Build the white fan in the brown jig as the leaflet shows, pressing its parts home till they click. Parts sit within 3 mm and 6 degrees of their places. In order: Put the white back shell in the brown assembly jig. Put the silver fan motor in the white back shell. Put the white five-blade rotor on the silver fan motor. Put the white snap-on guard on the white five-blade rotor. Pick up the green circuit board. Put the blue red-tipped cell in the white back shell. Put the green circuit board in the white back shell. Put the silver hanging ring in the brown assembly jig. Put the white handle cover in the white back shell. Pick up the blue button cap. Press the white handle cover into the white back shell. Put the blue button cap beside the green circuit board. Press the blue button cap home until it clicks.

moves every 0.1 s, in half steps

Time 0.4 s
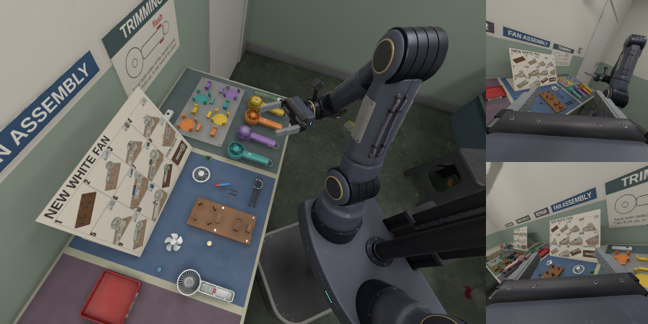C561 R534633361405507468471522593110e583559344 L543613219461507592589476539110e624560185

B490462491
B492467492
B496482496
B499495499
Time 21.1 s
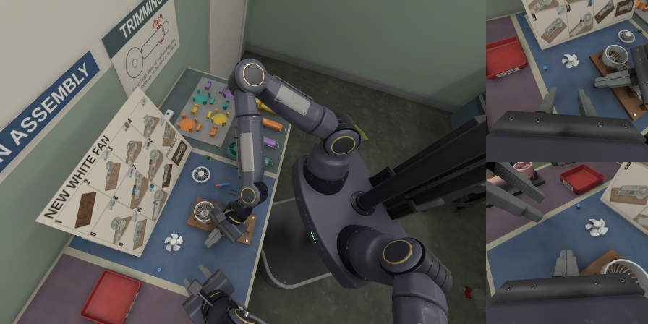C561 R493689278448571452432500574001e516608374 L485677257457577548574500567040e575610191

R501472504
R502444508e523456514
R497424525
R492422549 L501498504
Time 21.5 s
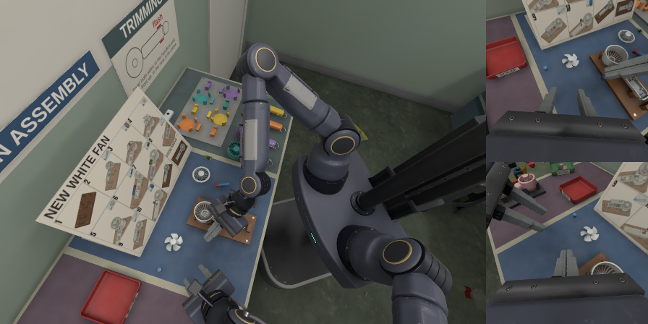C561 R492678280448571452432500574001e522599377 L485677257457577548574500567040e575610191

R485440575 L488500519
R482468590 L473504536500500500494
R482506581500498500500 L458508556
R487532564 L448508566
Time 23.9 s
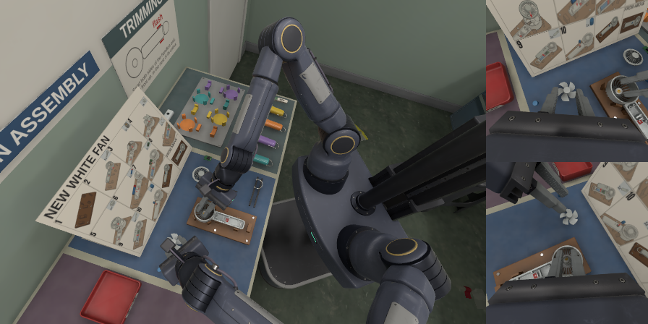C561 R487680300462585462420491559015e534584381 L468680277457577548574500567034e556614207

R505502495522480489500
R505502495517484492500
R504502499509492496500
hold
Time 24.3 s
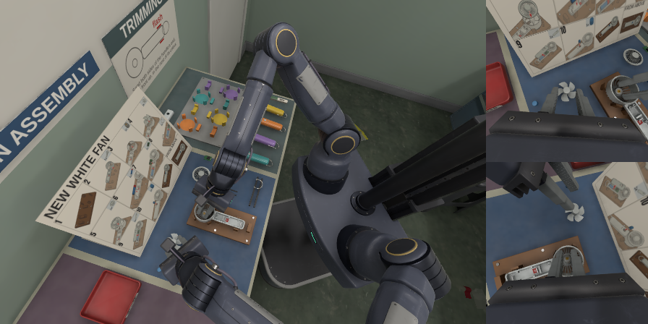C561 R488681300470590468414489551015e531586380 L468680277457577548574500567034e556614207

hold
R502500500
hold
hold
hold
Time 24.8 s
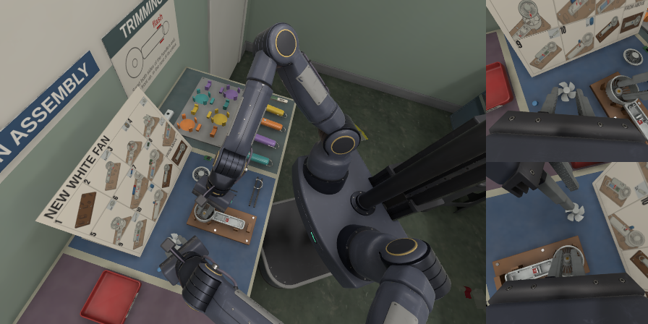C561 R488681300470590468414489551015e531586380 L468680277457577548574500567034e556614207

R500502502502502502495
R500504502
R502508500
R502512500
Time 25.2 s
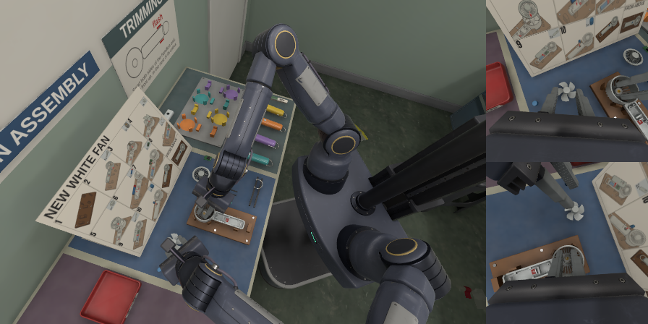C561 R487682300469590470415488551015e530586379 L468680277457577548574500567034e556614207

R500512500
R502512502
R502510502
R502506500
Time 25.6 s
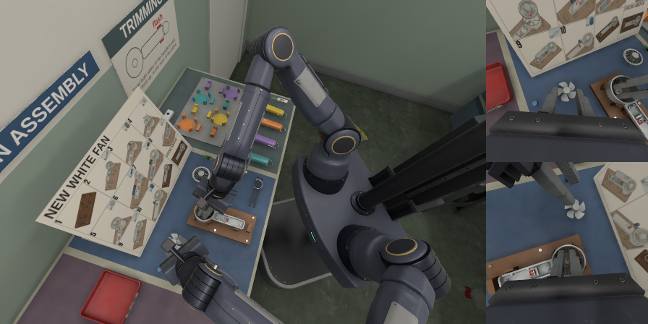C561 R487685300469590470415488551010e529587378 L468680277457577548574500567034e556614207

hold
hold
R502498500500502500490
hold
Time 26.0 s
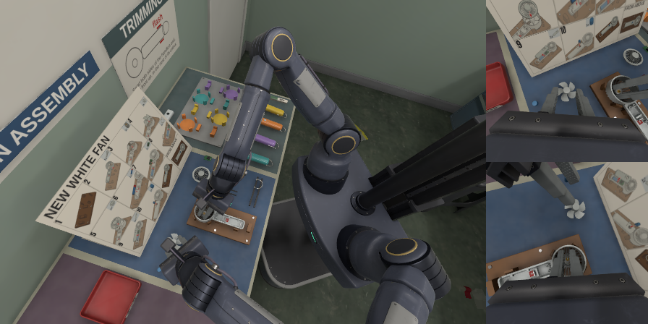C561 R487685300469590470415488552010e529588378 L468680277457577548574500567034e556614207

hold
hold
hold
hold
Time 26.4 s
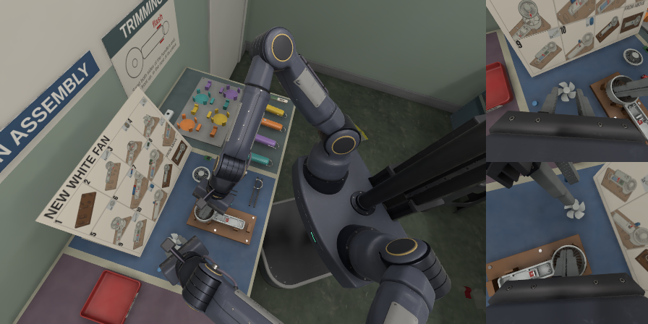C561 R487685300469590470415488552000e529588377 L468680277457577548574500567034e556614207

hold
R502496502
R502492502498500500500
R502486502491500504500
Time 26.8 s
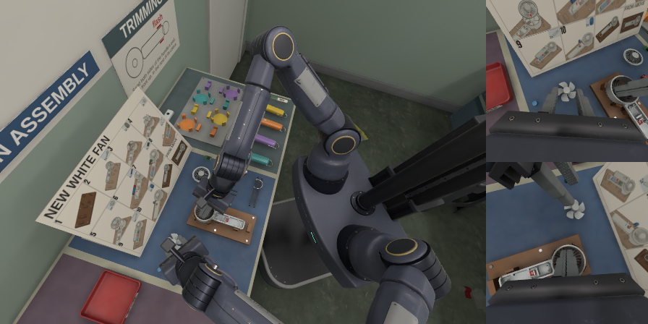C561 R487684300469590469415489552001e529587378 L468680277457577548574500567034e556614207

R503484504479500506500
R503486505473500508500
R503486505469500510500
R503490505469500510500
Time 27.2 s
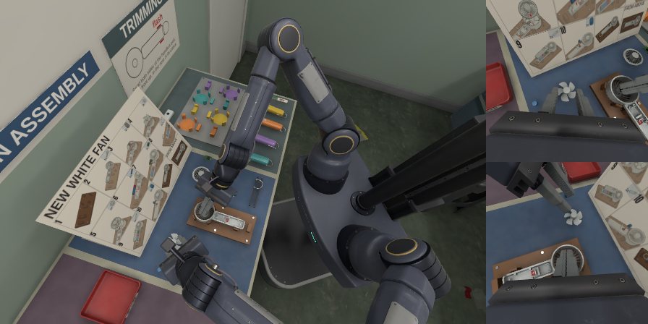C561 R487682301464581454416493554001e534585384 L468680277457577548574500567034e556614207

R507494505471500508500e504528548
R507498503477498505500
R503498504480500504500
R500496502489500504500
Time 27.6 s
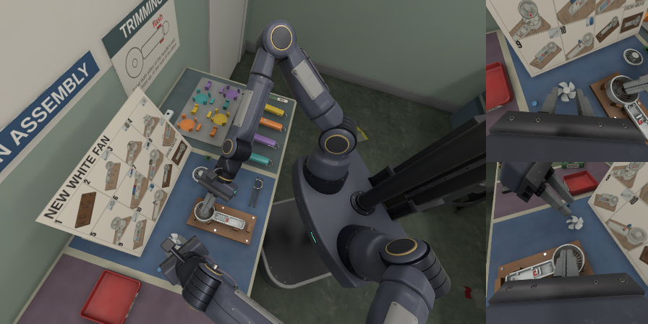C561 R488681302461569439416500554001e534594396 L468680277457577548574500567034e556614207

R500498502
hold
hold
R502500500
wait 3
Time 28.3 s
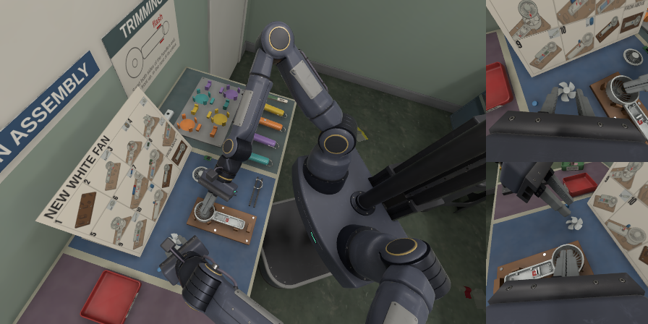C561 R488681302460568439416500554001e534596398 L468680277457577548574500567034e556614207

R504506499496500503500 L489518515
R502510500491500508500 L477538529
R500514502493500508500 L481550526
R500516502497500505500 L495546507500500500466
